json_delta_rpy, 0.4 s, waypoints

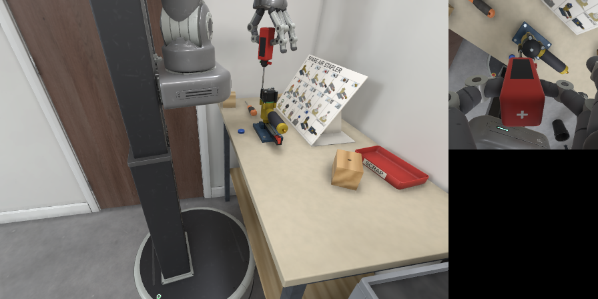R 365 141 1172, 2 -2 -100, 45 -89 3, 35, tips 0 -32 157, 30 95 176, 0 25 159, -30 94 176. Base. Camera -32 -681 1295, 22 81 -54, 96 -28 -1

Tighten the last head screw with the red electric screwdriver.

{"arm": {"position": {"x": -0.6, "y": -1.2, "z": 7.1}, "rotation": {"roll": -0.3, "pitch": 0.1, "yaw": -0.4}, "grip": 0.13, "thumb": {"thumb_x": 0.0, "thumb_y": 26.8, "thumb_z": -13.5}, "index": {"index_x": 0.0, "index_y": 0.1, "index_z": -0.1}, "middle": {"middle_x": 0.0, "middle_y": -41.3, "middle_z": -28.0}, "ring": {"ring_x": 0.0, "ring_y": 0.1, "ring_z": -0.1}}}
